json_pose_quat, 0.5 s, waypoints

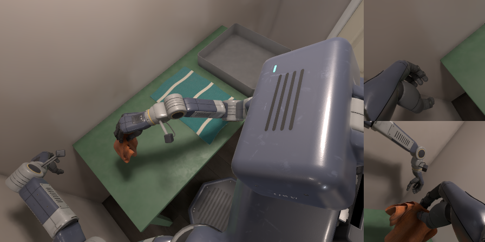R 500 61 1037, 39 42 -82, 56 60 57, 5, tips 16 35 124, 22 55 126, 9 55 127, -13 49 122, -28 49 109. L 711 281 943, 0 0 -100, -96 28 0, 39, tips 15 -20 125, 21 -74 125, 4 -73 125, -13 -74 121, -28 -76 109. Base. Camera 109 167 1707, 32 -36 -87, -84 -54 -8
{"right": {"position": [0.500, 0.061, 1.037], "rotation": [0.111, 0.352, 0.886, 0.280], "gripper": 0.005, "thumb": [0.016, 0.035, 0.124], "index": [0.022, 0.055, 0.126], "middle": [0.009, 0.055, 0.127], "ring": [-0.013, 0.049, 0.122], "little": [-0.028, 0.049, 0.109]}, "left": {"position": [0.711, 0.281, 0.943], "rotation": [0.000, -0.600, 0.800, 0.002], "gripper": 0.039, "thumb": [0.015, -0.020, 0.125], "index": [0.021, -0.074, 0.125], "middle": [0.004, -0.073, 0.125], "ring": [-0.013, -0.074, 0.121], "little": [-0.028, -0.076, 0.109]}, "base": [0.000, 0.000, 0.000]}

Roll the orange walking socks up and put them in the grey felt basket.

{"right": {"position": [0.499, 0.061, 1.037], "rotation": [0.111, 0.351, 0.887, 0.280], "gripper": 0.000, "thumb": [0.020, 0.073, 0.104], "index": [0.020, 0.032, 0.115], "middle": [0.005, 0.040, 0.120], "ring": [-0.013, 0.047, 0.122]}, "left": {"position": [0.710, 0.280, 0.942], "rotation": [0.001, -0.601, 0.799, -0.001], "gripper": 0.038, "index": [0.021, -0.073, 0.125]}}
